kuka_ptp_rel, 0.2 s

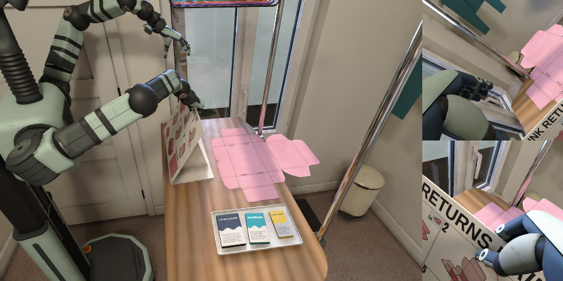R joints 113 1 67 71 42 -7 -1, 591 116 1103, -14 48 -87, 99 4 -14, 0, tips 16 36 104, 19 46 106, 4 42 104, -10 39 103. L joints 151 33 53 81 61 -26 -50, 569 228 1319, 7 -1 -100, -98 20 -8, 81, tips 13 10 103, 18 -89 104, 3 -89 105, -11 -90 102. Torso joints 809. Base. Camera 298 -802 1661, 31 73 -60, 92 -38 1

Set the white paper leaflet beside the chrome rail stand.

R: PTP_REL {A1 0.15, A2 0.24, A3 0.07, A4 0.43, A5 0.07, A6 0.10, A7 0.11}
